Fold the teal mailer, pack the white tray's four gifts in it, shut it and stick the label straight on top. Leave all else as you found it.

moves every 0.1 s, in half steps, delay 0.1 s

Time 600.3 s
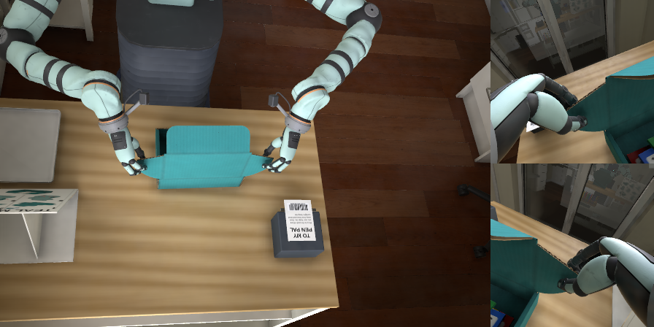C563 R492763367545589502504501400008t513529605i518549606m503549606e412745431 L569763375455589493483500599009t513473605i518451606m503451606e627720464

Rt500505499i500494499m500494499 Lt500495500i500506499m500506499
Rt500506500m500497499 Lt499495500
Rt500506498i500495498m500497498 Lt500499499i499503499m500502499
Rt501516493i499489496m501495497 Lt501489496i499508497m500504498
Rt503525487i498483492m501491495 Lt502480491i498514494m501507496
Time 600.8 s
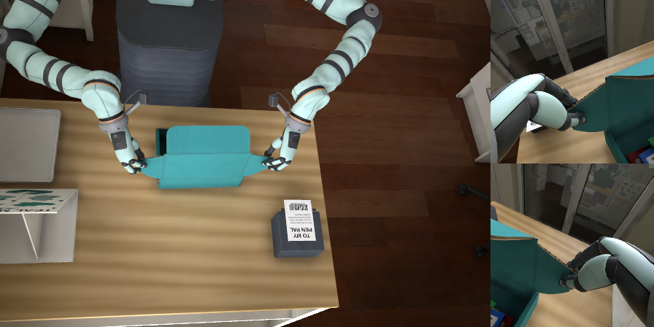C563 R492763367545589502504501400000t513532605i518544606m503545606e412745431 L569763375455589493483500599001t513470605i518457606m503456606e627720464

Rt503526487i498482491m501490495 Lt503474487i498517491m501509494
Lm501509495
R499496504498506499500 L496496505500494500500t503475488
R502496507498514499500 L495496506500484500500
R504496511500522500500t504526487 L494496511500478500500i498517492
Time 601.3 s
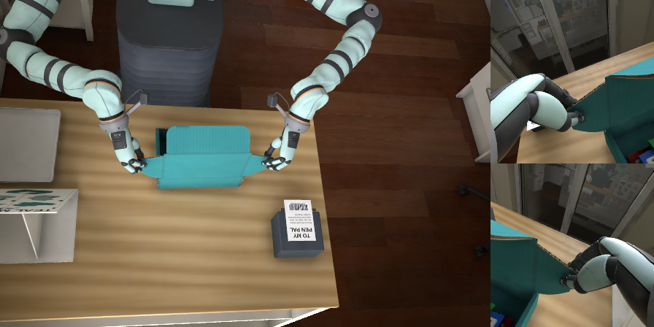C563 R492763367545589500500500400000t513533604i517542605m505544605e412746431 L569763375455589491479499598000t513468604i518459605m506457605e627720464

R504496514500528500500 L491496514500472500500
R504496517500530497500 L491498514499470502500
R504498517499532494500 L490498515499470504500
R504498517498532493500 L487498515496468507500
R508498519496532492500t507525487m499489494 L487498515495468509500t507476488i498516492m498511494
